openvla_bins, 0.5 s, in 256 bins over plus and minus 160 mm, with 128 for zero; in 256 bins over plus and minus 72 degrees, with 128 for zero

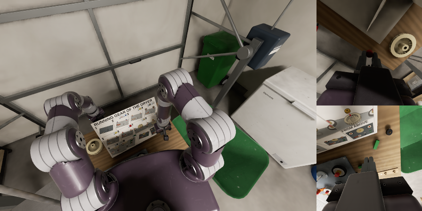R 25 182 802, 0 58 82, 93 -30 22, 2. L -396 120 858, 9 61 79, -59 67 -46, 20. Base. Camera 895, 0 -58 -82

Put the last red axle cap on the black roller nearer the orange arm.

128 128 128 128 128 128 16 92 142 50 127 117 113 0 128 128 128
